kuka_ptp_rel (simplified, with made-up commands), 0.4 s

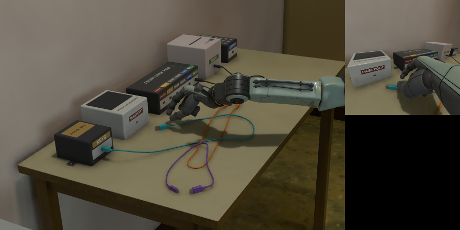R joints 5 6 90 -46 -54 98, 678 -171 36, 62 -7 -78, 16 -96 21, 0, tips 27 59 144, 27 94 150, 7 49 77, -13 45 71. Torso joints 665. Base. Camera 746 1461 805, -3 -91 -42, -100 6 -5

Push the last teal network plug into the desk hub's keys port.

PTP_REL {A1 -0.23, A2 0.82, A3 -1.61, A4 -0.55, A5 0.36, A6 0.88}
